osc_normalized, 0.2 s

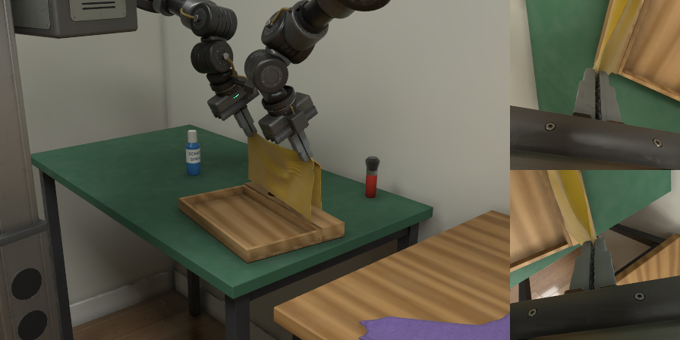R 387 -383 187, 45 -15 -88, 83 -29 47, 2. L 461 -168 188, 45 -15 -88, -83 29 -47, 3. Base. Camera -605 -1078 553, 73 61 -32, 64 -77 -1

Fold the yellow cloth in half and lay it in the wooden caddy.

[-0.004, -0.005, -0.062, 0.000, 0.000, 0.000, 0.98, -0.008, -0.004, -0.060, 0.000, 0.000, 0.000, 0.90, 0.000, 0.000, 0.000]
